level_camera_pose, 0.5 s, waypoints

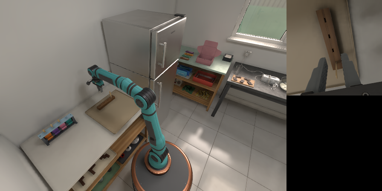R -418 842 1003, 2 100 3, -81 0 59, 26. Base. Camera 1835, 0 67 74, 100 0 0
R396711501502600503419500559026 B500500500

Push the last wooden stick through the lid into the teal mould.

R412718517503600504419500559026 B500501500
